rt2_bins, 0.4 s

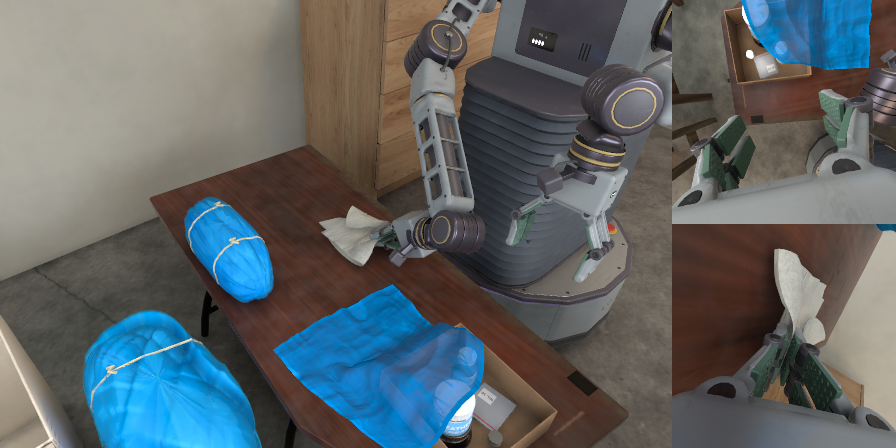R 574 -36 28, -3 -80 -60, -1 -60 80, 3. L 582 315 236, 21 1 -98, 8 -100 0, 92. Camera 1156 531 724, -48 -61 -63, -78 62 0

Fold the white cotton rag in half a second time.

0 135 105 159 151 145 130 255 128 128 128 128 128 128 45
